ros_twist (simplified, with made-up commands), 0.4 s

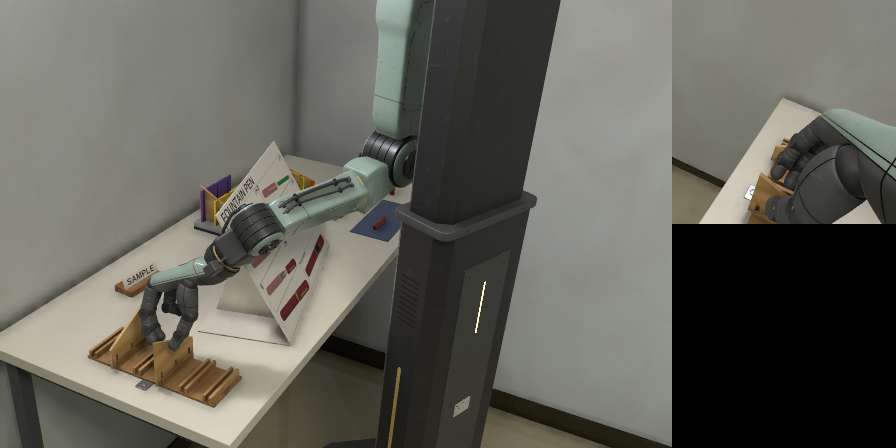R 138 458 93, -10 29 -95, 92 40 3, 19, tips 20 37 149, 31 75 150, 8 75 150, -14 49 80. Base. Camera -762 905 817, 66 -61 -45, -65 -75 6

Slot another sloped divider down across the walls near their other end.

twist: {linear: {x: 0.000, y: 0.001, z: -0.015}, angular: {x: 0.00, y: 0.00, z: 0.00}}
gripper: {position: 0.019}
thumb: {thumb_x: -0.001, thumb_y: 0.003, thumb_z: 0.000}
index: {index_x: 0.000, index_y: -0.002, index_z: 0.000}
middle: {middle_x: 0.000, middle_y: 0.000, middle_z: 0.000}
ring: {ring_x: 0.000, ring_y: 0.000, ring_z: 0.000}
cmd_vel: {linear: {x: 0.000, y: 0.000}, angular: {z: 0.000}}
